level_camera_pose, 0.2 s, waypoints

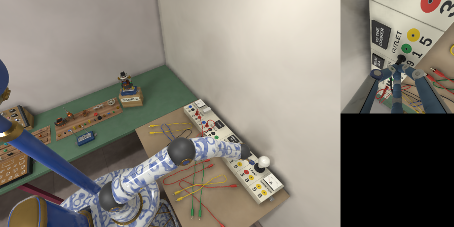R 271 946 472, 10 89 44, -93 24 -27, 0, tips 0 -5 148, 5 5 148, -7 4 148. Base. Camera 1052, -8 76 64, 99 10 0
R568736368510589544407524473000t500500500i500500500m500500500 B500500500

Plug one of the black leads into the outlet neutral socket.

R568736368510589545407524473008t500491498i507502497m495504498
